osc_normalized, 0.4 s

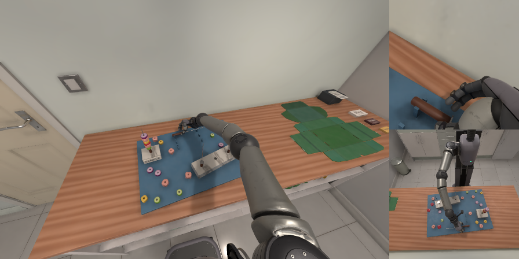R 693 -64 49, -7 50 -87, 99 13 0, 25, tips 13 20 105, 20 58 105, 5 59 105, -8 34 56. Base. Camera 130 -20 636, 68 -16 -72, -23 -97 0

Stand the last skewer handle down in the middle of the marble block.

[-0.004, 0.027, -0.046, 0.000, 0.000, 0.000, 0.72, 0.003, 0.061, 0.003, 0.000, -0.043, 0.000, 0.000, -0.043, 0.001, 0.000, 0.000, 0.000, 0.000, 0.000, 0.000]
